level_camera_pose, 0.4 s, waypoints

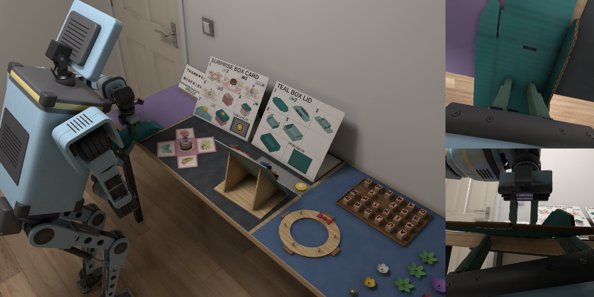R -481 1119 1503, 53 -52 67, 65 -26 -72, 110. L -455 1101 1525, 1 100 1, 66 0 -75, 30. Base. Camera 1917, -2 62 79, 100 3 0
R380780626553448567565474428110 L386775631501600501566500425030 B500500500

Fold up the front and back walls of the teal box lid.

R378778628557447563567486427110 L386778631500600500566500425030
